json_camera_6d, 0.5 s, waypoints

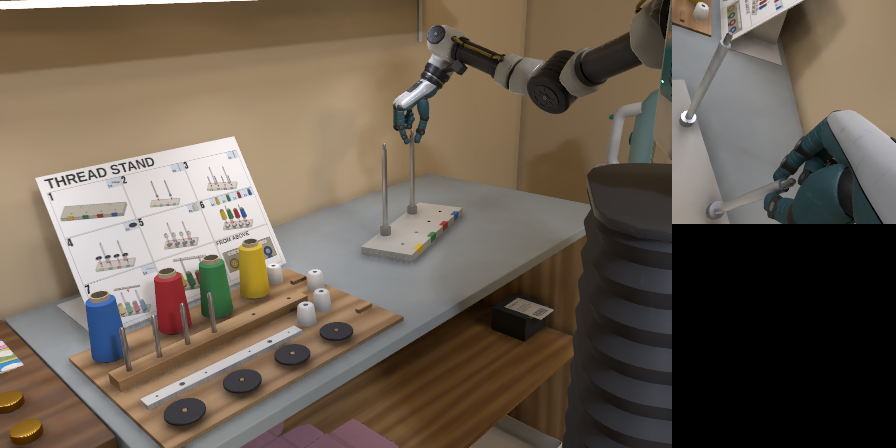R 182 -209 1468, 5 94 34, -98 11 -17, 3, tips 15 33 124, 16 58 125, 6 43 74, -9 41 66, -21 39 59. Base. Camera 523, -5 -94 -34
{"arm": {"position": [0.182, -0.209, 1.468], "rotation": [0.194, 0.323, -0.926, -0.980, 0.109, -0.167], "gripper": 0.003, "thumb": [0.015, 0.033, 0.124], "index": [0.016, 0.058, 0.125], "middle": [0.006, 0.043, 0.074], "ring": [-0.009, 0.041, 0.066], "little": [-0.021, 0.039, 0.059]}, "base": [0.000, 0.000, 0.000]}

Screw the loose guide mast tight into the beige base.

{"arm": {"position": [0.184, -0.209, 1.469], "rotation": [-0.086, 0.344, -0.935, -0.995, 0.016, 0.097], "gripper": 0.000, "thumb": [0.016, 0.047, 0.120], "index": [0.018, 0.045, 0.121], "middle": [0.006, 0.043, 0.071], "ring": [-0.009, 0.041, 0.063], "little": [-0.020, 0.039, 0.056]}, "base": [0.000, 0.000, 0.000]}
